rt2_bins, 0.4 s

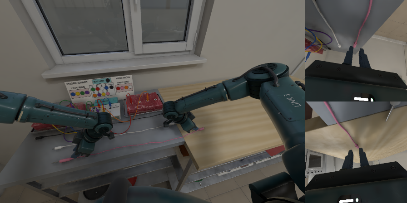R 418 -322 50, -1 -71 -71, 100 0 -1, 19. L 417 236 51, -1 71 -70, -100 0 1, 19. Base. Head -14 39. Camera 112 -21 514, 75 -19 -63, -25 -97 0

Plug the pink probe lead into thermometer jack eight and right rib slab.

0 128 116 124 128 128 137 211 128 141 124 128 128 128 211 128 128 128 128 128
